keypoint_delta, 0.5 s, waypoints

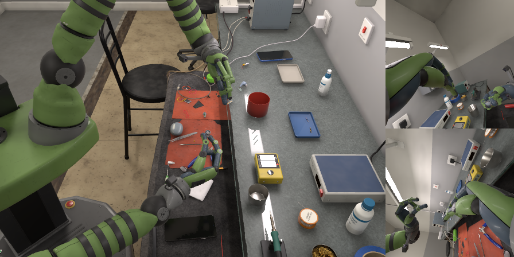R 37 684 697, 10 -27 96, 98 20 -5, 0, tips 17 34 146, 16 54 144, 6 34 75. L 95 583 761, 25 57 -78, -20 82 54, 9, tips 16 -24 147, 15 -62 144, 6 -33 81. Camera 895, 0 68 73, 100 0 0

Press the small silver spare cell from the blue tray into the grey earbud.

R473505529507576510507573507t499502500i500498499m500500499 L511477525530517533542513528t499503499i500501500m500500500
